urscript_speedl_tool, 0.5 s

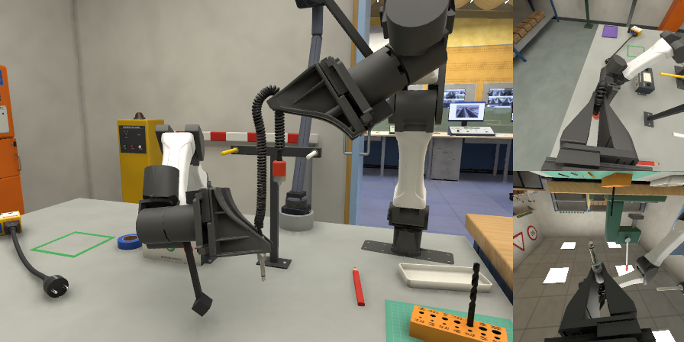R 11 199 486, 96 -15 -24, 27 22 94, 12. L 27 -10 474, -84 53 12, 24 17 96, 12. Camera 336, 0 17 98, 100 0 0

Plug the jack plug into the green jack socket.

speedl(in_tool([0.000, 0.000, 0.000, 0.00, 0.00, 0.00]), a=5) # right
rq_move(250) # right
speedl(in_tool([0.000, 0.000, 0.000, 0.00, 0.00, 0.00]), a=5) # left
rq_move(231) # left
